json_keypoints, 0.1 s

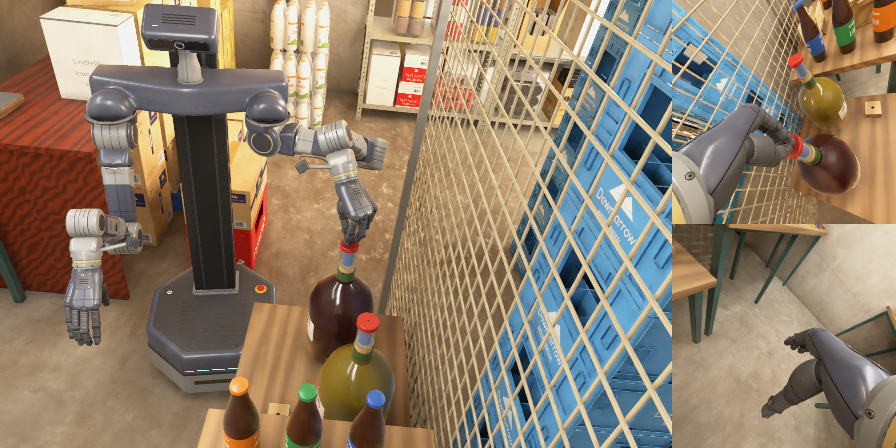R 529 -200 181, 0 0 -100, 100 0 0, 96, tips 15 -12 123, 21 106 124, 4 106 125, -13 107 122, -28 104 102. L 496 386 394, 4 0 -100, -90 -43 -3, 0, tips 15 -43 124, 24 -50 125, 6 -49 124, -10 -41 57, -22 -41 52. Base. Camera 1356 174 1111, -78 16 -61, 14 99 9
{"right": {"points": [528.4, -200.8, 301.5, 470.6, -200.4, 181.4, 586.6, -200.4, 181.6], "thumb": [14.9, -12.0, 123.1], "index": [21.1, 105.6, 124.2], "middle": [3.9, 106.3, 125.3], "ring": [-12.6, 106.7, 121.6], "little": [-28.2, 104.4, 102.2]}, "left": {"points": [491.2, 385.4, 513.4, 486.6, 381.3, 393.2, 504.7, 389.9, 393.8], "thumb": [14.6, -43.0, 123.5], "index": [23.9, -50.1, 125.3], "middle": [5.9, -48.9, 124.5], "ring": [-9.8, -41.2, 57.4], "little": [-21.6, -40.7, 52.0]}, "base": [0.0, 0.0, 0.000]}

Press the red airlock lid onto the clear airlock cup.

{"right": {"points": [531.6, -198.7, 300.4, 473.5, -198.7, 180.5, 589.5, -198.7, 180.3]}, "left": {"points": [497.6, 387.9, 505.8, 488.8, 383.8, 385.7, 506.9, 392.3, 385.8], "thumb": [21.1, -81.9, 98.9], "index": [18.1, -30.3, 114.7], "middle": [4.3, -31.8, 112.4], "ring": [-9.9, -41.4, 57.1], "little": [-21.2, -40.7, 51.8]}, "base": [0.1, -0.1, 0.000]}
